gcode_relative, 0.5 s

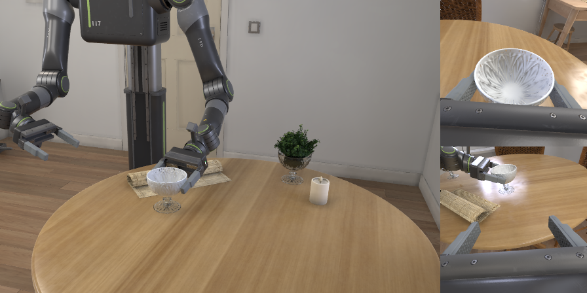R 552 27 128, 17 93 -34, 98 -18 0, 110. L 577 356 79, 90 -26 -34, -27 -96 0, 102. Camera 1533 721 548, -92 -22 -34, -24 97 3

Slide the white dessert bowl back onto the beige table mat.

T1 G91 G1 X0.0 Y0.1 Z0.0
T2 G91 G1 X-31.2 Y98.5 Z-0.7 A0.0 B-0.1 C12.8 S95.8
